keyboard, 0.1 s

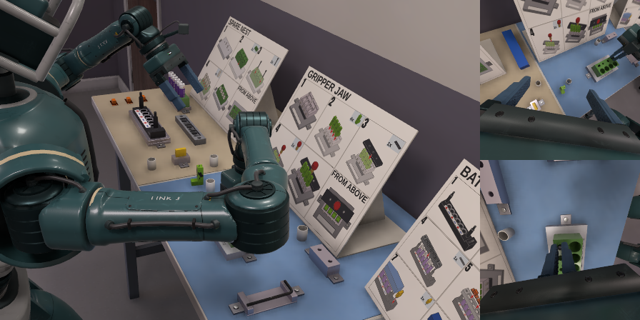R 34 628 935, 0 100 1, -83 0 -55, 8. L -110 472 1230, 59 79 -18, -29 0 -96, 110. Base. Camera 692, 1 46 89, 100 -3 0

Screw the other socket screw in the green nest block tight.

R> x8
